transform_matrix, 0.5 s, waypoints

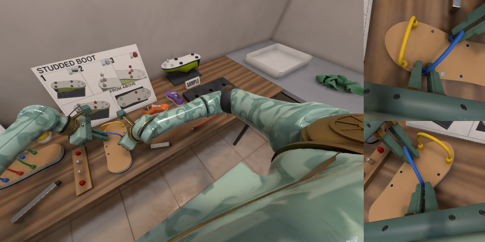R 512 15 851, 57 43 -70, 60 -80 0, 5. L 572 87 842, -5 -46 -88, -99 11 -1, 12. Base. Camera 145 -41 1327, 52 -33 -79, -54 -84 0
right matrix: 0.556 0.605 0.570 0.512 0.421 -0.796 0.434 0.015 0.717 -0.001 -0.697 0.851; gripper: 0.005
left matrix: -0.098 -0.994 -0.046 0.572 -0.879 0.108 -0.465 0.087 0.467 -0.005 -0.884 0.842; gripper: 0.012
base: 0.000 0.000 0.000

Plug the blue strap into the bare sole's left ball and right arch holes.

right matrix: 0.560 0.604 0.566 0.512 0.428 -0.797 0.427 0.015 0.709 0.003 -0.705 0.851; gripper: 0.030
left matrix: -0.098 -0.994 -0.047 0.571 -0.879 0.108 -0.465 0.087 0.467 -0.005 -0.884 0.842; gripper: 0.030
